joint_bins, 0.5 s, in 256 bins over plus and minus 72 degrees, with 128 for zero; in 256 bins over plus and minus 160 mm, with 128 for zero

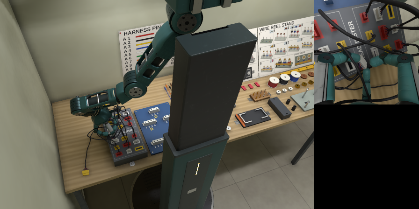R joints -74 24 50 -22 -113 -68, 159 279 845, -34 -26 -90, -66 75 3, 27, tips 0 -25 139, 14 8 130, -22 12 138. Torso joints 828. Base. Camera -630 386 1924, 61 -26 -75, -38 -93 2

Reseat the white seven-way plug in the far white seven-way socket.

129 130 125 129 128 126 85 128 107 136 145 137 136 106 141 138 128 128 128 128
